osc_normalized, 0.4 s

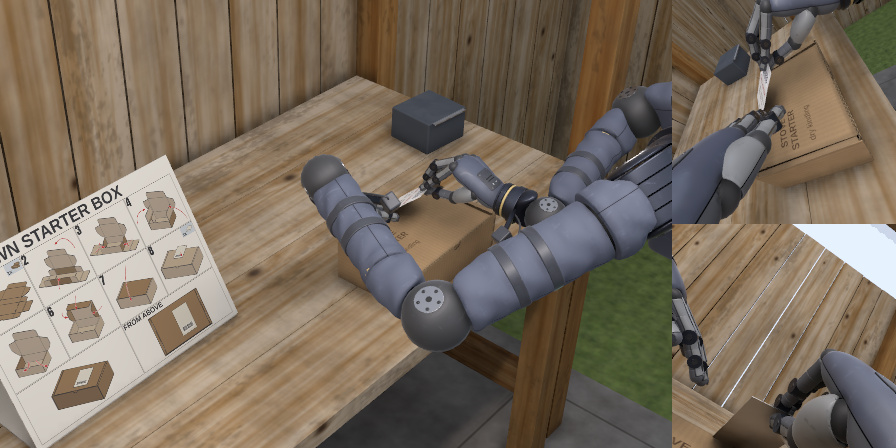R 536 132 156, 83 19 -53, 52 7 85, 0, tips 16 42 123, 21 50 126, 7 52 125, -12 43 120, -27 49 109. L 519 324 124, -1 2 -100, -37 93 2, 30, tips 56 -104 75, 27 -144 96, 5 -153 101, -18 -145 97, -40 -121 88. Base. Camera -476 1336 1180, 59 -57 -58, -69 -72 1

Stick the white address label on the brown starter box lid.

[-0.145, -0.023, -0.146, 0.000, 0.000, 0.000, 1.00, 0.000, 0.000, 0.000, 0.000, 0.000, 0.000, 0.000, 0.000, 0.000, 0.000, 0.000, 0.000, 0.000, 0.000, 0.000, 0.000, 0.000, 0.000, 0.000, 0.000, 0.000, 0.38, 0.000, 0.000, 0.000, 0.000, 0.000, 0.000, 0.000, 0.000, 0.000, 0.000, 0.000, 0.000, 0.000, 0.000, 0.000, 0.000, 0.000, 0.000]
